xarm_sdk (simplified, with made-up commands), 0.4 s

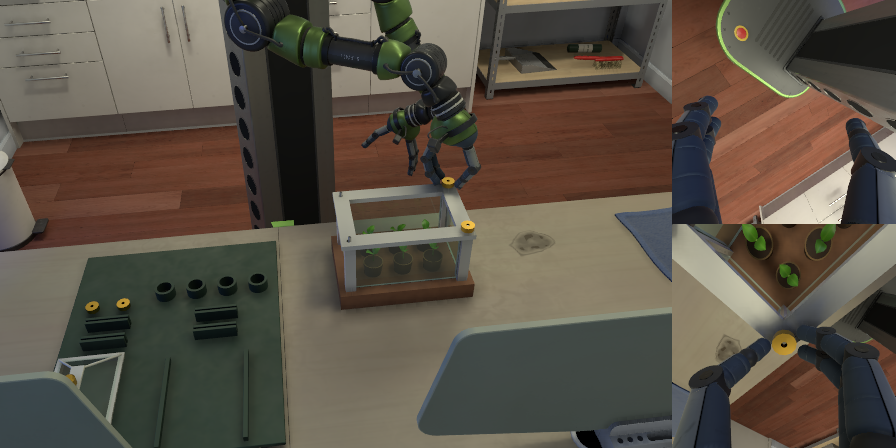R 495 61 929, 0 0 -100, -90 -43 0, 27, tips 0 -22 145, 12 21 146, -12 21 146. L 78 218 704, -28 -20 -94, -77 -53 34, 126, tips 0 75 145, 12 -74 147, -12 -74 147. Base. Camera 1252 -646 1640, -67 39 -63, 52 85 -3
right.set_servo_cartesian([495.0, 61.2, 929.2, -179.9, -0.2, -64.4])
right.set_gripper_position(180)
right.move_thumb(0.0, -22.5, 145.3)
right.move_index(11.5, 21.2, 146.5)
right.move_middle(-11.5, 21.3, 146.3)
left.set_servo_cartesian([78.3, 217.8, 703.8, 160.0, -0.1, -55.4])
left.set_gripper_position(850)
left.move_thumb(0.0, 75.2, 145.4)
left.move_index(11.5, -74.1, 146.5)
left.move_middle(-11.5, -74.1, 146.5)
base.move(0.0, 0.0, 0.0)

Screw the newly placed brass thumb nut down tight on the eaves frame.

right.set_servo_cartesian([494.3, 60.4, 927.3, -180.0, -0.1, -83.0])
right.set_gripper_position(132)
right.move_thumb(0.0, -20.5, 145.6)
right.move_index(11.5, 17.7, 146.6)
right.move_middle(-11.5, 13.8, 146.6)
left.set_servo_cartesian([78.4, 217.7, 703.8, 160.1, -0.1, -55.4])
